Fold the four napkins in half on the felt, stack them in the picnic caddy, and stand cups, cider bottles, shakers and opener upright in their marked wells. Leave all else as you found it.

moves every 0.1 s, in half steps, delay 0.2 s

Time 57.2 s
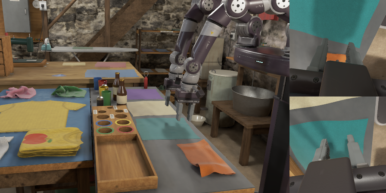C516 R533601569494600497597506521039e567483585 L542601520494600500597506523039e585486522

R469516493503498494500 L468516494500500491500
R475522495503500496500 L476522497500500496497
R482530496 L482530496
R487536496 L487534496
R489536497 L489536497
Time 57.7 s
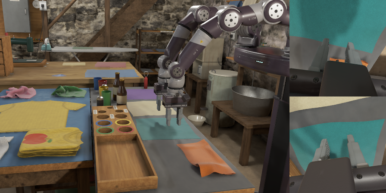C516 R525608567501600500598499522039e564495584 L533608519500600500597500523036e581499521

R495524498 L495524498
hold
hold
L503498501
hold
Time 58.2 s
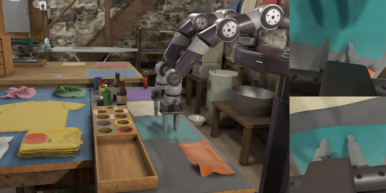C516 R523613567500600500598500522039e563501584 L532613518500600500597500523036e580505521

R501502502 L500500500
R502508499 L502506499
R501514497 L501514497
R501518497 L501518497
R502518499 L502520499
